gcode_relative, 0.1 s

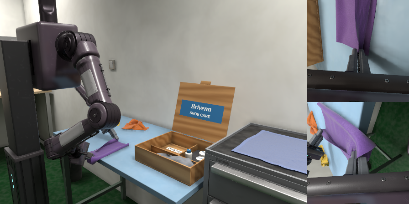R 166 -73 9, 74 35 -58, -52 -25 -82, 2. L 387 3 26, 8 -72 -69, -7 69 -72, 2. Base. Camera -363 -1035 523, 71 68 -21, 69 -72 0

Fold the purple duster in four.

T1 G91 G1 X0.0 Y0.0 Z0.0 A0.0 B0.0 C0.0 S0.3
T2 G91 G1 X0.0 Y0.0 Z0.0 A0.0 B0.0 C0.0 S0.0
